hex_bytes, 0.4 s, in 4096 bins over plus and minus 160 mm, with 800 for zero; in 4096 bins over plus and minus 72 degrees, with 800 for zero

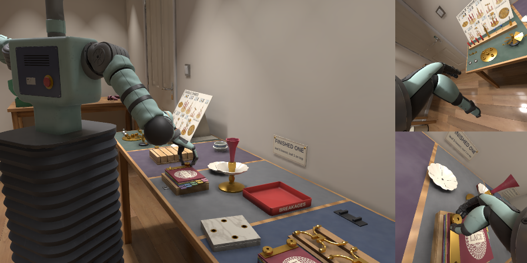R -42 422 1238, 0 100 0, 98 0 -18, 24, tips 13 20 104, 19 57 105, 4 56 104. L -682 184 1726, 0 100 0, -49 0 -87, 81, tips 13 10 103, 18 -89 104, 3 -90 105. Base. Camera 1289, 0 23 97, 100 0 0

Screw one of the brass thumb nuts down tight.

80380F7FC7FD803319A608008008007F380A80080081580E8078037FC800800800000800800800800800800800800800800800800
